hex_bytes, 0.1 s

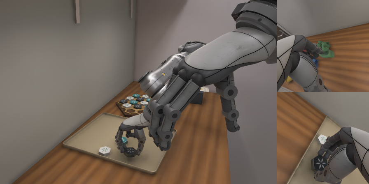R -8 470 664, -1 100 0, -92 -1 39, 37, tips 14 23 134, 26 76 136, 7 77 136, -10 44 66. L 92 163 293, 0 100 0, 95 0 32, 104, tips 9 10 133, 25 -112 135, 6 -113 135, -11 -113 131. Base. Camera 514, 2 36 93, 100 -4 0

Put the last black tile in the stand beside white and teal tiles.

74F81F7C67F37FC88ECA5800800800800800800800800800800800800800800800800800800000800800800800800800800800800800800800800800800
